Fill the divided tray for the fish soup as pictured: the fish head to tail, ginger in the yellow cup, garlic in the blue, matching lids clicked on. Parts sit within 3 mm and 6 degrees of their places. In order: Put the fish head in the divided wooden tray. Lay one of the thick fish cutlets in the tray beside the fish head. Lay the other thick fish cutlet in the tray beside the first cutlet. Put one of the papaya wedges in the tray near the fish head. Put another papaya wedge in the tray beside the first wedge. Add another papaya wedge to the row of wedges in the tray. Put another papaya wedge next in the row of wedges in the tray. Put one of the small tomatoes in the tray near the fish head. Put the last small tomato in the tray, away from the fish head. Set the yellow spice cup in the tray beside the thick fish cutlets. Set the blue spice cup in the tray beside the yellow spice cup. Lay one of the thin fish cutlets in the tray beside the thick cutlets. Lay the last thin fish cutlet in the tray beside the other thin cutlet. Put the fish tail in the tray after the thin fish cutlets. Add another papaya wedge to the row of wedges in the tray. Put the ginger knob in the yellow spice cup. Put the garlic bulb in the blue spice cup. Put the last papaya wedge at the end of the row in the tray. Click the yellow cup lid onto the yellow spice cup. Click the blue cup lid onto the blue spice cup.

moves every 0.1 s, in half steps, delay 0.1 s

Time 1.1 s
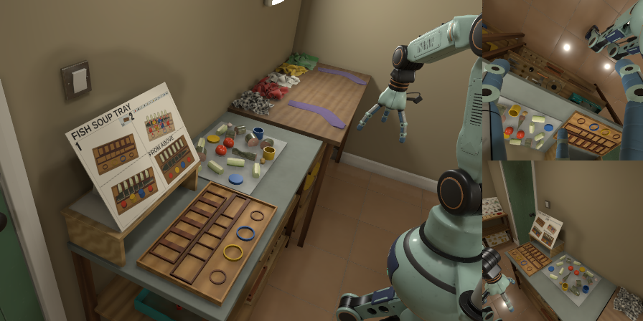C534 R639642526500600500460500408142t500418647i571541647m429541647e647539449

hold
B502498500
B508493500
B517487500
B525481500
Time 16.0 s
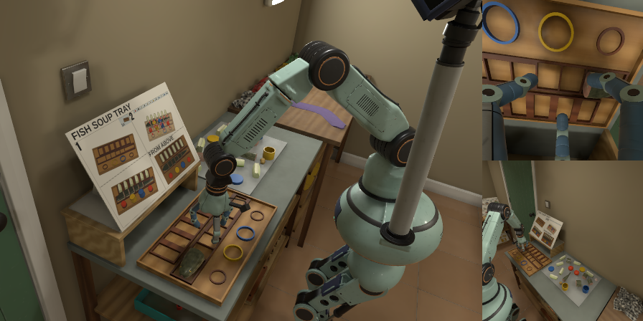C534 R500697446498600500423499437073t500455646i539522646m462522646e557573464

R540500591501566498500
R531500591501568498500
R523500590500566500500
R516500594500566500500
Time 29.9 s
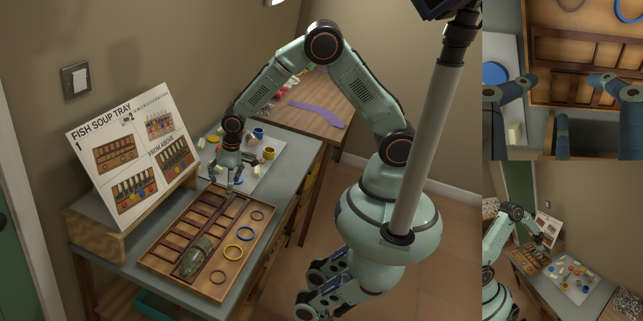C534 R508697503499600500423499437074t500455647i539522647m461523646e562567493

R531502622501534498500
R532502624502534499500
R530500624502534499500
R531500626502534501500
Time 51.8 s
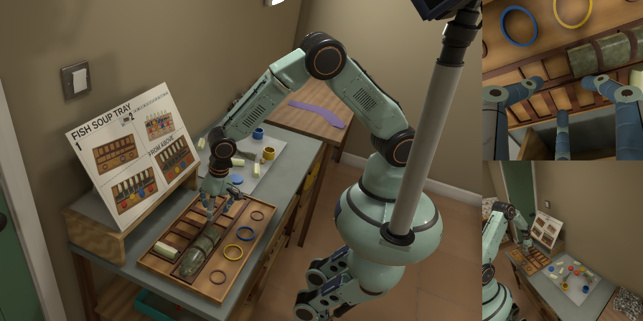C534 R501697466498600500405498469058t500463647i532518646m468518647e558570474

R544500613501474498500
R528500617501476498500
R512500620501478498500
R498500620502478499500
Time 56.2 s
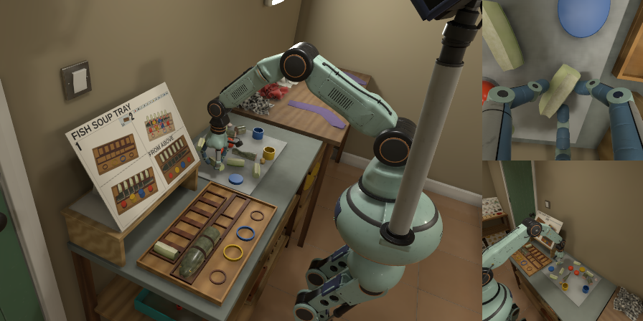C534 R496708548499600501428500430037t500471646i522513645m479513646e554590518

R530440428500496500500
R540462399500494500500
R543478390498492499500
R542488387499492498500m501495499
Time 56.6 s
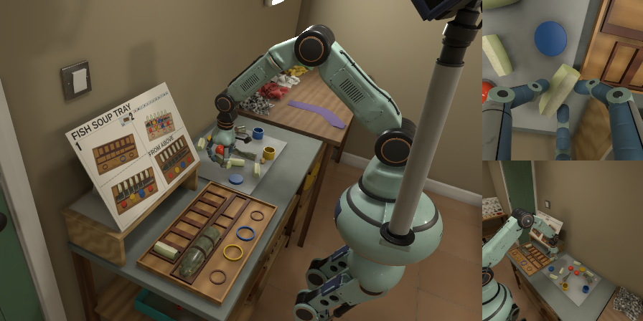C534 R503696531498600501431499427037t500471646i522513646m479513645e560574509

R538494388499492498500
R530498386498490499500
R523500382498488499500
R511500380500488500500
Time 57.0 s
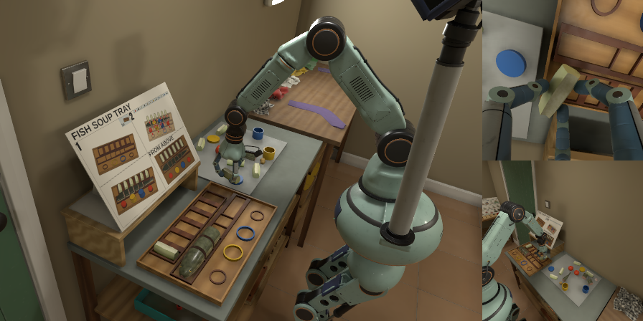C534 R510695506498600501437499423037t500471646i522513646m478513646e564565497

R496500382500488500500
R478500383498486499500i499495499
R460500388498486499500
R440500399498486499500
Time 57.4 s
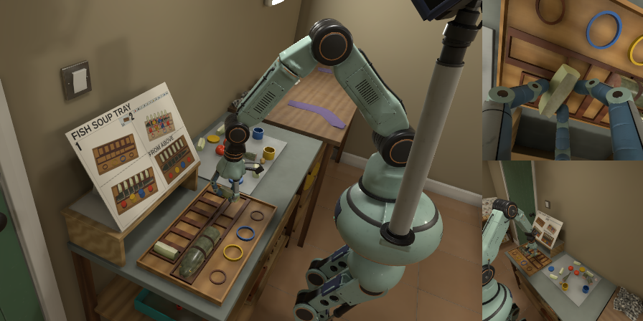C534 R508695480498600501444500417037t500471646i522512646m478513646e563564484

R424502406498486499500
R412504417498488499500
R407506428498488499500
R403512434499490502500
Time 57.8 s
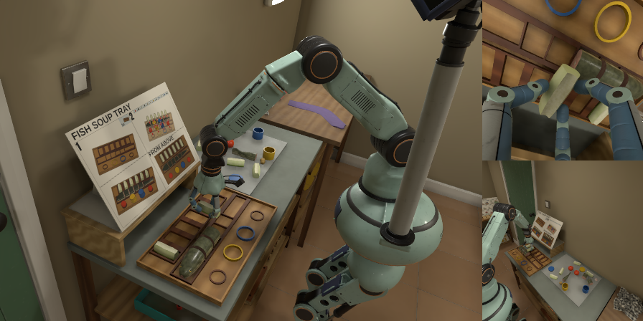C534 R491696460499600500453500412037t500471646i522512646m478513646e556573474

R404524438499492502500
R424542454499494502500
R457562477
R481562492
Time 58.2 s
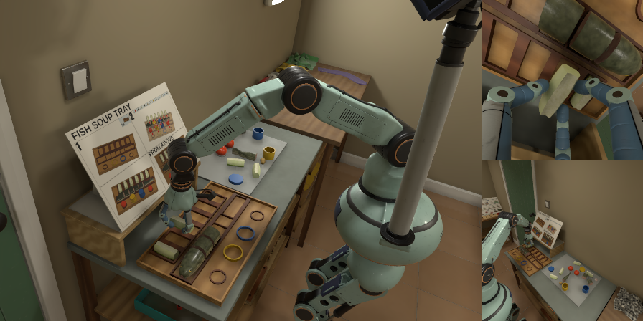C534 R473703448500600501458501409037t500471646i522512646m478513646e546591466

R489548501
R494528505
R497512503
hold
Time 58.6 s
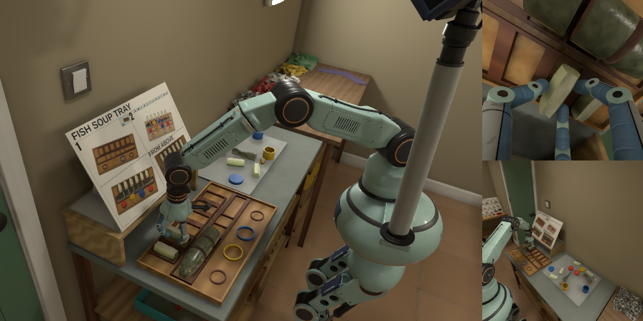C534 R471712448499600500458500409037t500471646i522512646m478513646e542601465

hold
hold
R500502500
R500506500498502499500
R500508500
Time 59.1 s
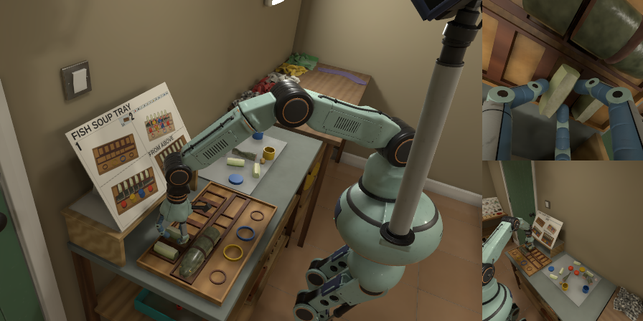C534 R471712448499600500458500409037t500471646i522512646m478513646e542601465

R500508500500502500500
R500508500
R500508500
R502506501
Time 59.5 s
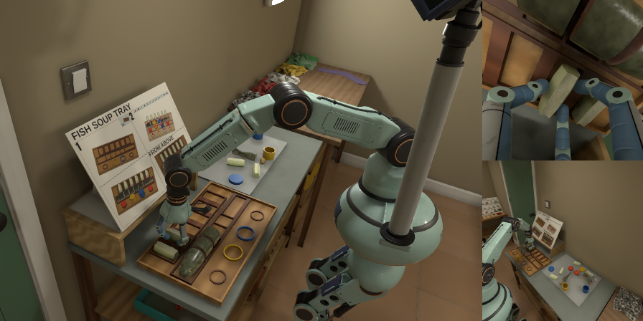C534 R471714448499600500456499410037t500471646i522512646m478513646e542602465

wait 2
R500500500t500508497i500496499m500495499
hold
Rt500504499i500498500m500498500
Rt500500501i499500500m501500500
Rt500498500i502501500m498501500
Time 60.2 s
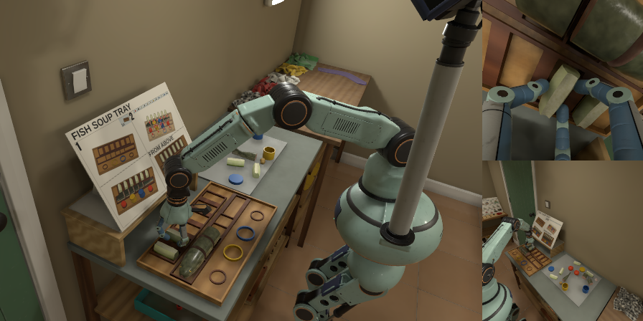C534 R471714448499600500456499410037t500471646i522513646m478513646e542603465

Rt500496500i504502500m496502500
Rt500495499i507503500m493503500
Rt500497500i506503501
Rm495503501
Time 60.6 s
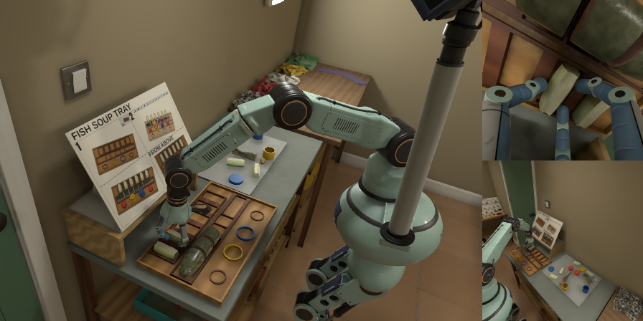C534 R471714448499600500456499410045t500467647i525514646m475515646e542603465

Ri502502501
hold
hold
R505484497t500497500i503502500m498501500
R511462497
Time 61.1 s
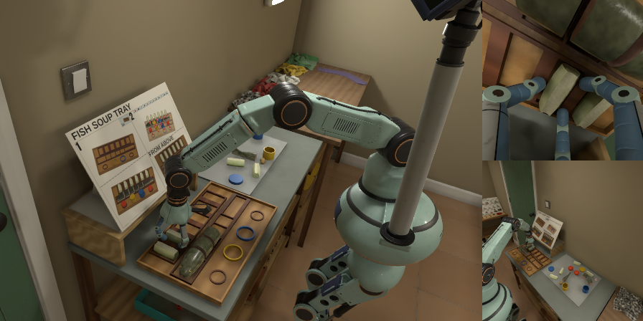C534 R471714448499600500456499410052t500466647i529517647m470517647e542603465

R522436504m498501500
R537424517500498500500
R561438539500494500500
R587462557501492498500
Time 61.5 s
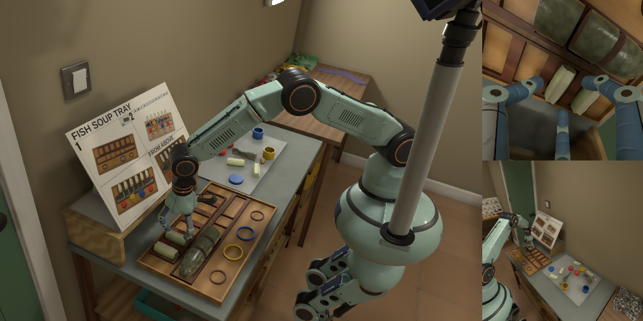C534 R476702449498600500457499410058t500463647i532519647m468518647e546590466

R600482565501492498500
R602490570501492498500
R601496576501492498500
R597498581501490498500
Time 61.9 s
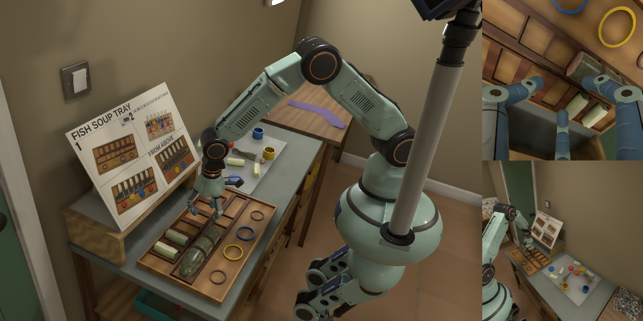C534 R496697463498600500463499407058t500463647i532519647m468518647e557572474

R591500588501488498500
R580500595501488498500
R567500605501488498500
R552500612501486498500
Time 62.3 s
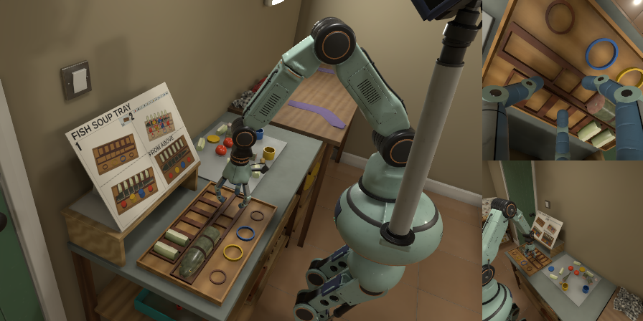C534 R516697483498600499471499404058t500463647i532519647m468518647e565562485

R539500620501486498500
R522500623502488499500
R508500626502488499500
R498502627502488499500
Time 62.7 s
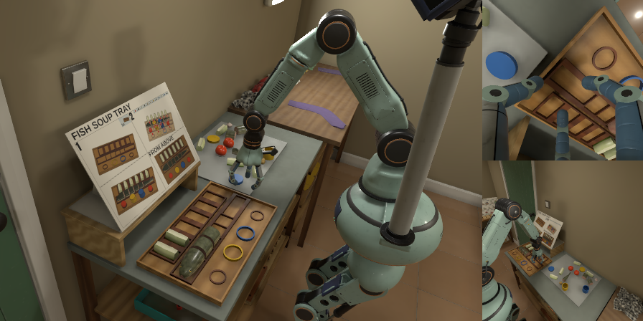C534 R525697508499600499480499402058t500463647i532519647m468518647e570560498

R486502625502490499500
R479504627502492501500
R475508626502492501500
R473516619502492501500
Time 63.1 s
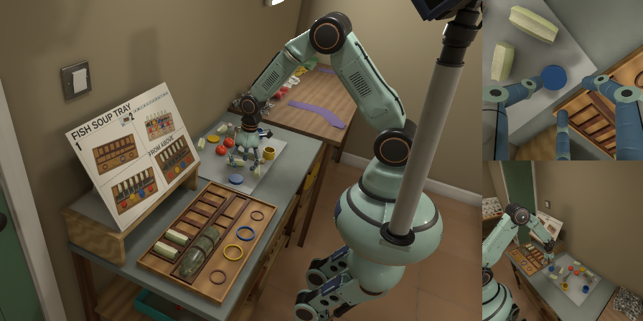C534 R523697536499600499488499401058t500463647i532519647m468518647e570565512

R475528599
R479538577502496501500
R487538542
R496532513
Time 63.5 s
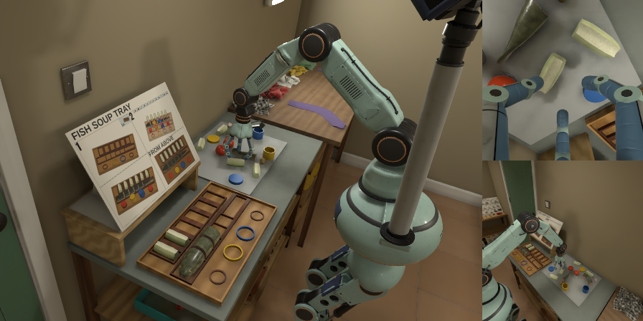C534 R518703558499600499493499400058t500463647i532519647m468518647e566577523

R500518500
hold
hold
hold
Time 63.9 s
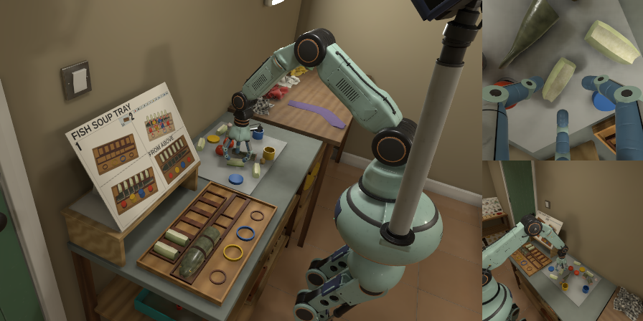C534 R517707560499600500493500400058t500463647i532519647m468518647e565580525

R499512502500498500500
R499524502
R499532502500498500500
R500532500
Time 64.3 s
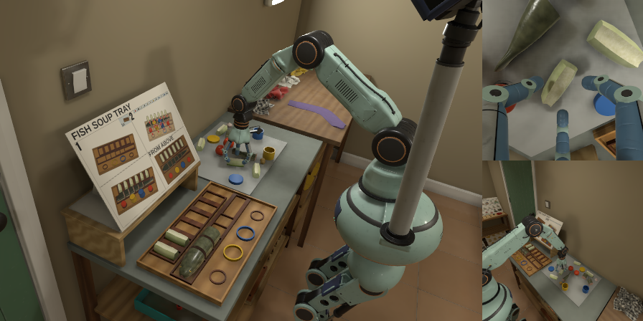C534 R517711560499600500494499400058t500463647i532519647m468518647e564582526

R500528500
R498516499
R500508500
hold
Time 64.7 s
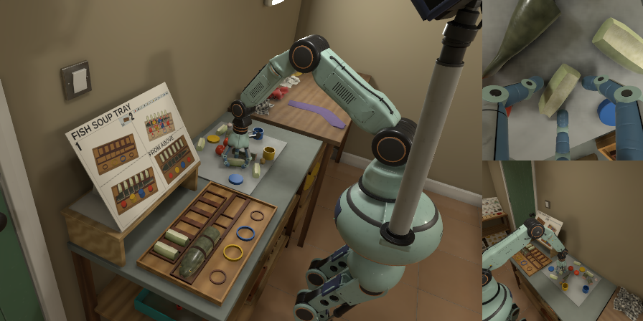C534 R517716560499600500495500400058t500463647i532519647m468518647e562586527

hold
R500500500
Rt500506500i495497500m505497500
Rt500502499i498499499m502499499
Rt500505499i493496498m507496498
Rt500505500i496497500m504497500
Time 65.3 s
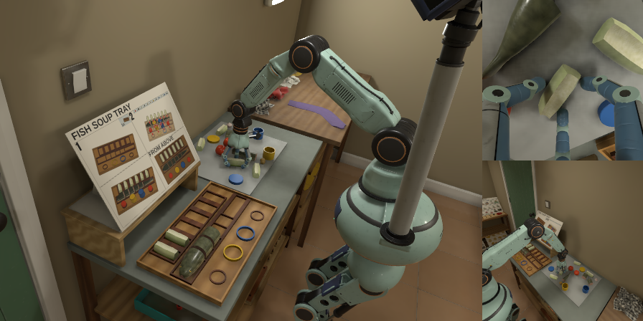C534 R517716560499600500495500400052t500466647i530517647m471517647e562586527

Rt500504501m503498501
Rt500504501i498499501m502499501
Rt500499500i496498500m504498500
Rm501500500
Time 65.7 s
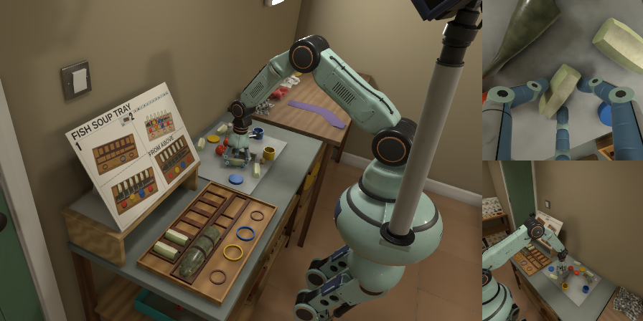C534 R517716560499600500495500400044t500470647i526515647m475515647e562586527

Rt500505499i496497499m504497499
Rt500510497i494496497m507495497
hold
Rt500509497i494495497m507495497
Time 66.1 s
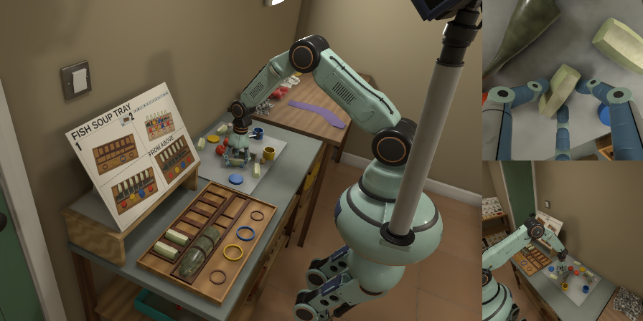C534 R517716560499600500495500400038t500472646i522514646m478514646e562586527

Rm506494498
Ri496495499m505494498
hold
R500498500
R500484500
R500466500
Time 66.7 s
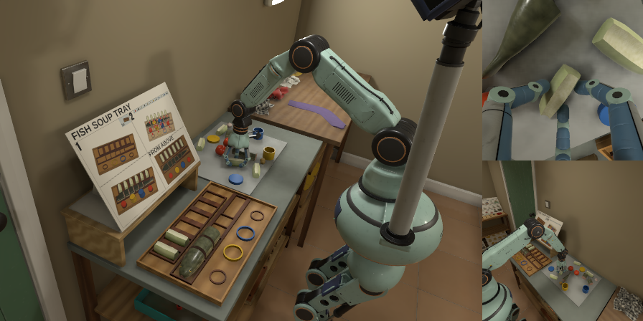C534 R517715560499600500495500400037t500472646i521513646m478513646e562586527

R499438496
R495416482501502498500
R489424445501504498500i497494498m504494498
R481448409498508499500
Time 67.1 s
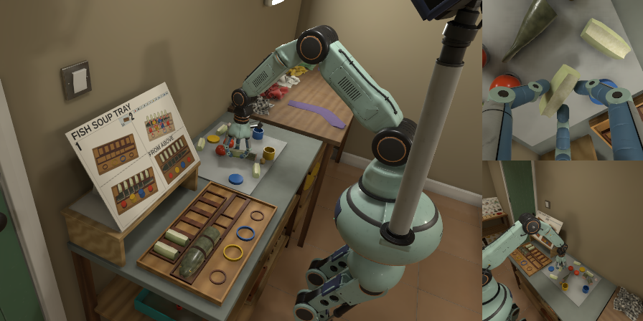C534 R517701557499600500494500400037t500472646i521513646m478513646e566577523

R474472390498510499500
R470486385500512500500
R470496385500512500500
R466498381498512499500
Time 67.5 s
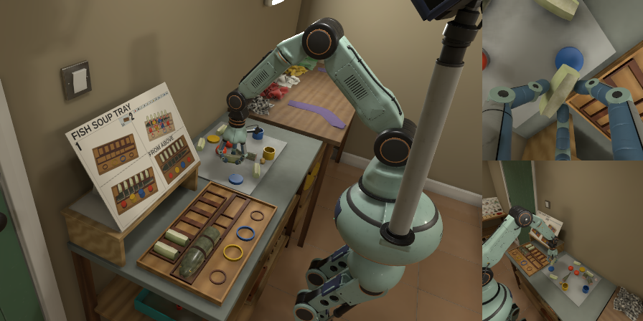C534 R512695536499600500487500401036t500472646i522513646m479513646e566569511

R463500385498514499500i498495498m503493498
R459500386498516499500
R456500389498514499500
R452500388498514499500
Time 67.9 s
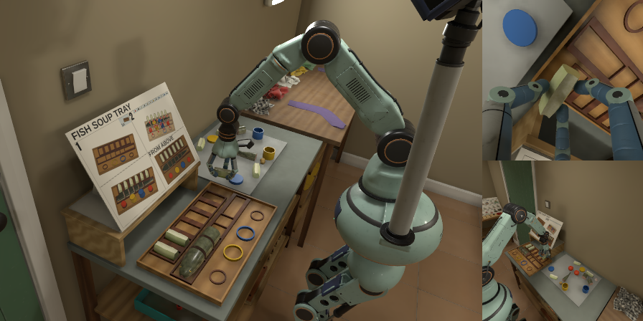C534 R504695511499600500476500403037t500472646i522513645m478512646e562568498

R448500393500514500500
R445502396499514502500
R443504396498512501500
R443506396498512499500
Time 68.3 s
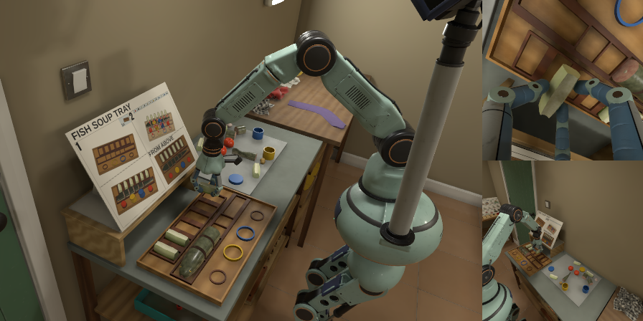C534 R491695484499600500465500406037t500472646i522512645m478512646e556573486

R444518400500510500500
R448532407499508502500
R464552439499506502500
R483566474
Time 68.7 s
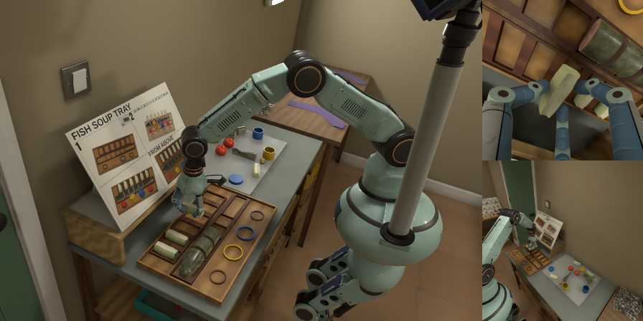C534 R480701463500600501458500409037t500472646i522513645m478512646e549583474

R491558495i499495499m503494498
R493536504
R494518505
R498506501
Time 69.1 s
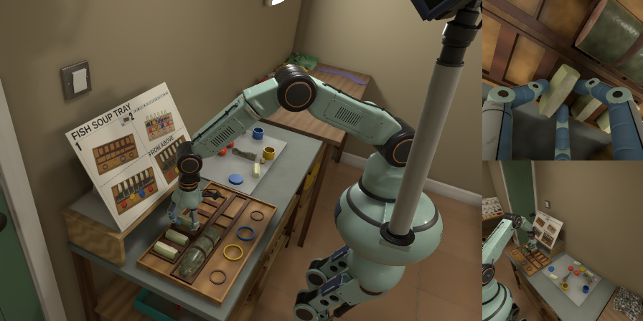C534 R478711462500600500458500409037t500472646i522512645m478512646e544593472

hold
hold
R500500500
R500504500498502501500
R500508500
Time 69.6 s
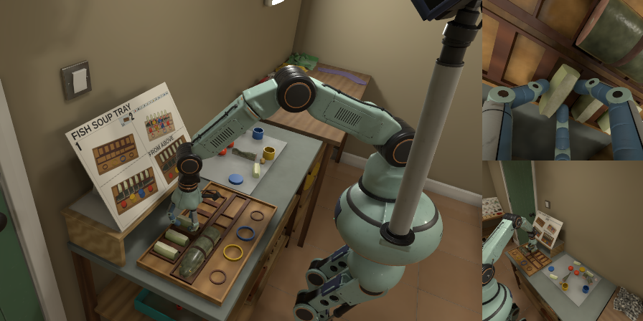C534 R478712462499600500458500409037t500472646i522512645m478512646e544594472

R500510500500500500500
R500510500
R500508500
R500506500
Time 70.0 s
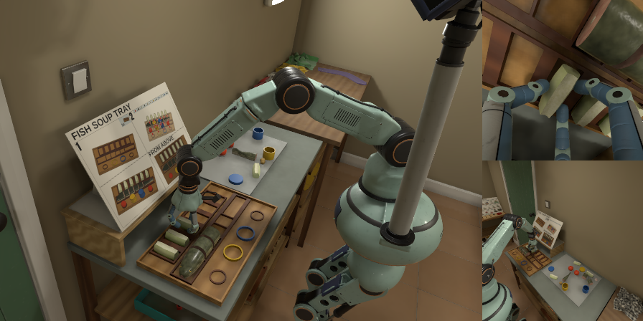C534 R478714462499600499457499410037t500472646i522512645m478512646e543595473

hold
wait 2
Rt500504499i499498500m501497499
Rt500501500i499500500m501500500
Rt500498500i502501500m498501500
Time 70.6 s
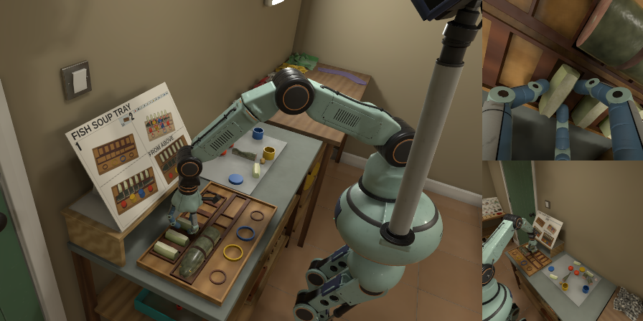C534 R478714462499600500457499410037t500471647i522512646m478512646e543595472

Rt500496500i504502500m496502500
Rt500495499i507503500m493503500
Rt500496500
Rt500498500
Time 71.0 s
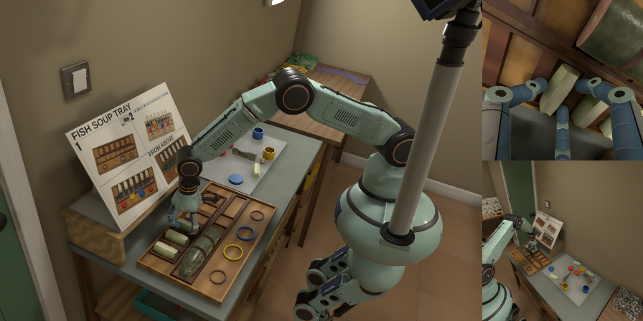C534 R478714462499600500457499410042t500468647i524514646m476514646e543595472

Rm498501500
Ri501501501
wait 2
R505484497t500498500i503502500m497502501
R511462497
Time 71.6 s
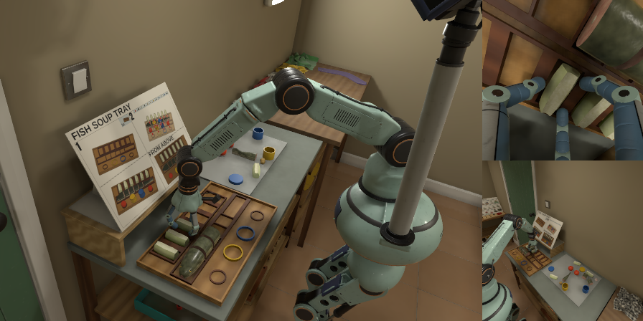C534 R478714462499600500457499410052t500465647i530517647m471517646e543595472

R526438504500504500500t500498500
R542424513500510500500m499501500
R571438527501514498500
R599464540501520498500
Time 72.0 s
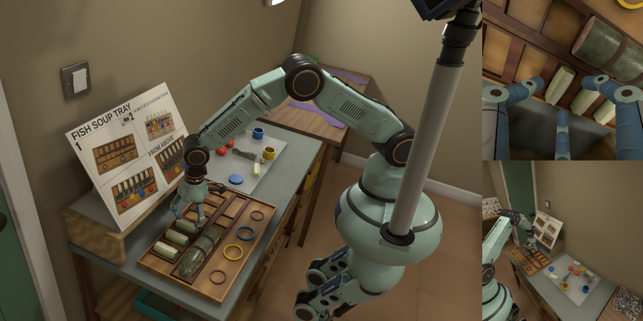C534 R483702463498600500454499411058t500463647i532519647m468518647e549583474

R612484546501524498500
R614490551501528498500
R614494557501530498500
R613498563501534498500
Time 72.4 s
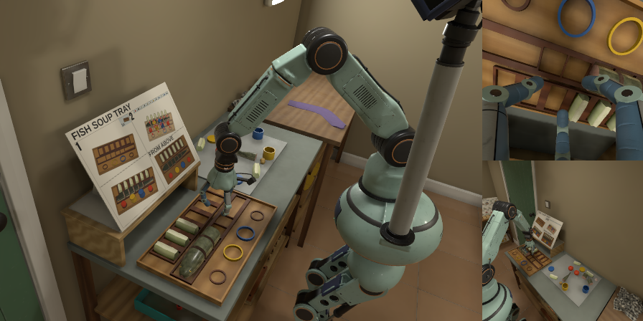C534 R503697471498600500442499419058t500463647i532519647m468518647e561567479

R605500569499538498500
R597500579499542498500
R585500594501544498500
R567500605502546499500
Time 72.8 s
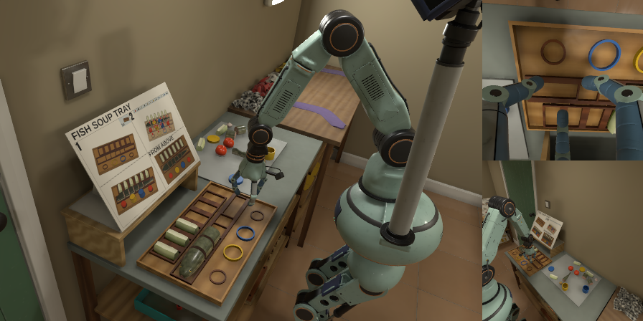C534 R529697488498600499419498441058t500463647i532519647m468519647e571557488

R547500616501548498500
R529500621501546498500
R514502629501542498500
R499504629502536499500
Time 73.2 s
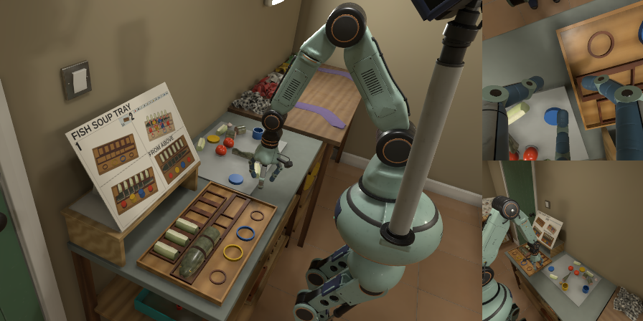C534 R541697512499600500404499472058t500463647i532519647m468519647e576556500

R487510628502532499500
R481516626502528499500
R481530607502522499500
R483542578502516501500
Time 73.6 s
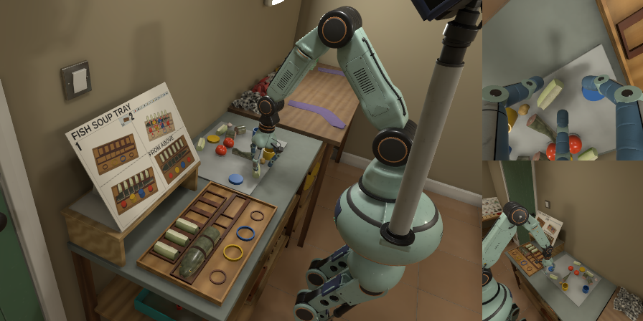C534 R539699540499600500400499497058t500463647i532519647m468519647e576562515

R489542543502510501500
R496534513
R498518499
R498506499
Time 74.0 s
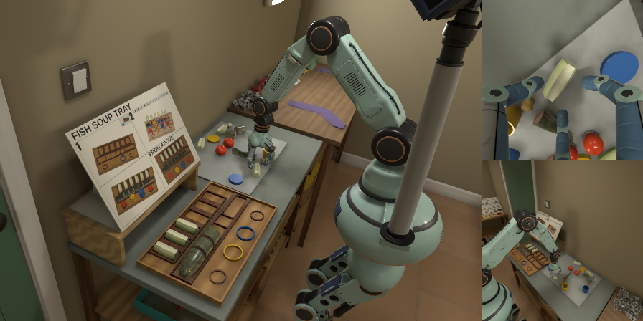C534 R537707551500600500400500506058t500463647i532519647m468519647e572570522

hold
hold
R500512500
R500522500
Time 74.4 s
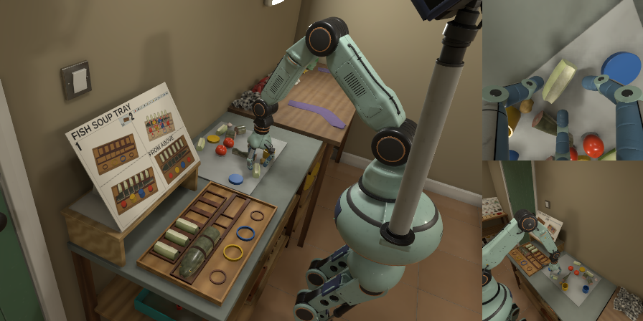C534 R537708551499600501400499505058t500463647i532519647m468519647e571570523

R500530500
R498530499
R500524500
R500516500
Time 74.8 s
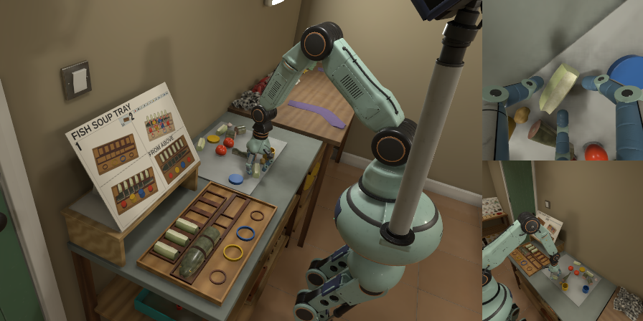C534 R537714551500600501400499505058t500463647i532519647m468519647e569575524

R500510500
hold
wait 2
Rt500512500i490494500m510494500
hold
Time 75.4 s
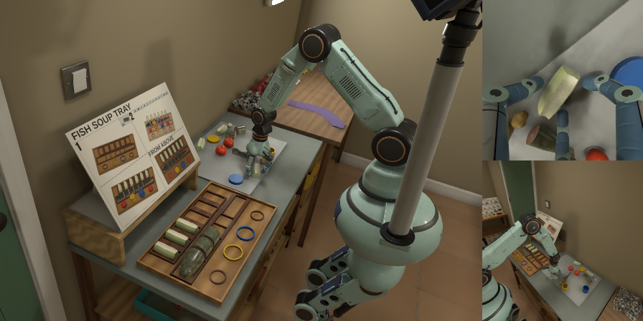C534 R537716551499600501400499505058t500463647i532519647m468519647e568576525

Rt500505500i496497500m504498500
Rt500503498i495497498m505497498
Rt500506497i492495496m508495496
hold
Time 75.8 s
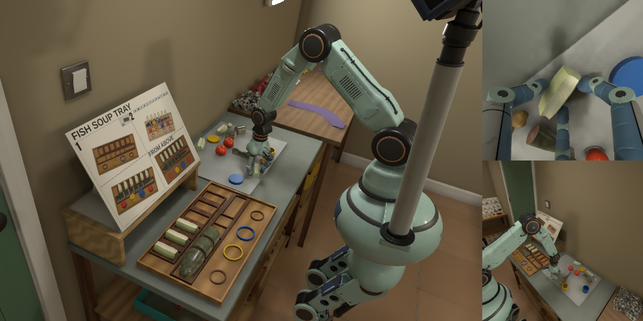C534 R537716551499600501400499505043t500470647i526515646m475515647e568576525

Rt500508498i494495498m507495498
Ri497496499m504495499
Rm503495499
Ri497496499
hold
R500490500
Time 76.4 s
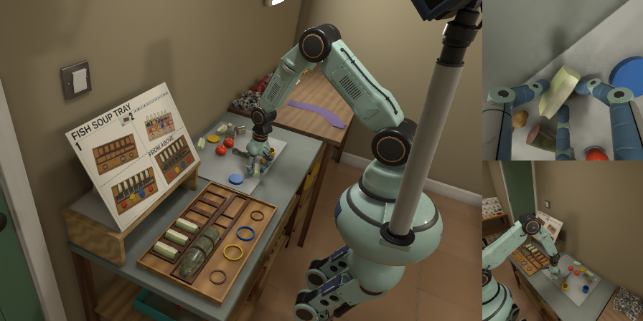C534 R537716551499600501400499505038t500472646i522514645m478514646e568576525

R500474500i498495499m502494498
R502448494500498500500
R500420485500494500500
R500416456500486500500
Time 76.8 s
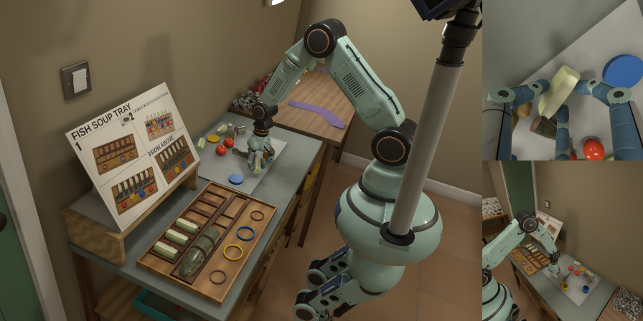C534 R537708550499600501400499504038t500471647i522513646m478513645e570572523

R503440413499476498500
R498466387499466498500
R490482378500460500500
R480492377500454500500t500508497i499495499m502495499
